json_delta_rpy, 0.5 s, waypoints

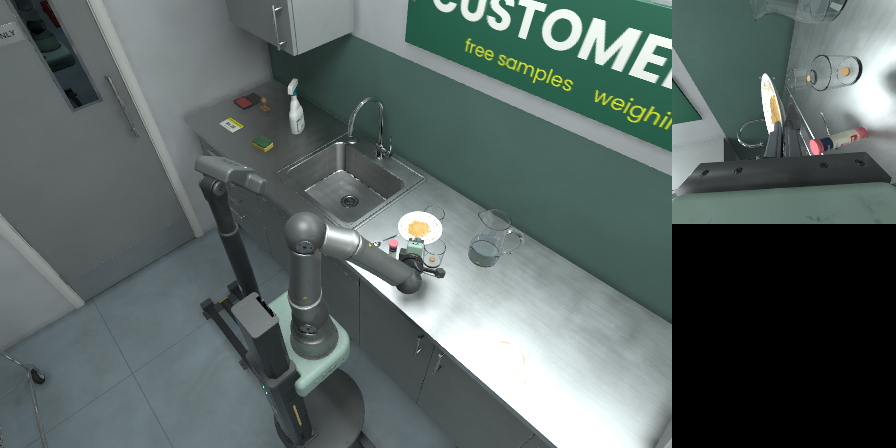R 449 -71 219, 80 50 -34, -27 -20 -94, 2. Base. Camera -287 -560 1276, 42 52 -75, 75 -66 -4

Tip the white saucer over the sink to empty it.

{"arm": {"position": {"x": 47.8, "y": 175.7, "z": -2.7}, "rotation": {"roll": -0.1, "pitch": -0.7, "yaw": 11.5}, "grip": 0.00}, "base": {"forward": 0.0, "left": -0.2, "turn_left": 0.0}}
